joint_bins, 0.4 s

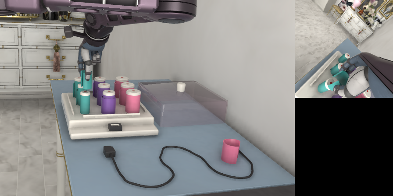R joints 92 64 -107 132 61 -45 33, 406 -121 153, 1 1 -100, 69 73 1, 26, tips 13 19 104, 20 58 105, 5 58 105, -9 36 47, -18 35 43. Torso joints 660. Base. Camera -449 -709 418, 87 40 -30, 44 -90 7

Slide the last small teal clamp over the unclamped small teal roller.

125 125 127 126 126 128 130 36 128 128 128 128 128 128 128 128 128 128 128 128 128 128 128 128 128 128 128
